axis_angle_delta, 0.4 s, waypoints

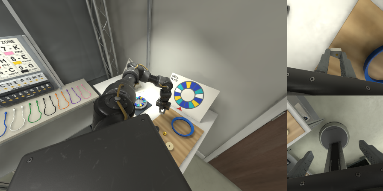R 305 -88 332, 0 0 -100, 0 -100 0, 110. L 443 510 61, 1 -1 -100, 60 -80 2, 24. Base. Head 67 41. Camera 85 77 721, 29 69 -66, 92 -39 0

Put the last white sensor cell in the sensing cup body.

right position: -0.1 0.0 0.0; rotation: -0.05 -0.98 0.17 0.1
left position: -7.4 11.8 3.9; rotation: -0.67 -0.53 0.51 9.2; gripper: 1.7
base: 0.0 0.0 0.0
